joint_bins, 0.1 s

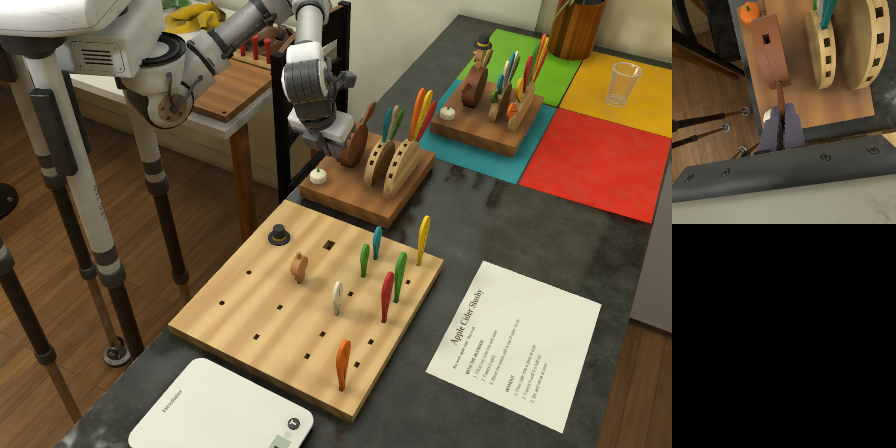R joints -43 117 77 126 73 107 -151, 596 -72 118, 17 41 -90, 92 -39 0, 5. Torso joints 688. Base. Camera 691 -1056 844, -6 73 -68, 99 10 2

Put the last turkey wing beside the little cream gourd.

128 128 128 128 128 128 128 51 128 128 128 128
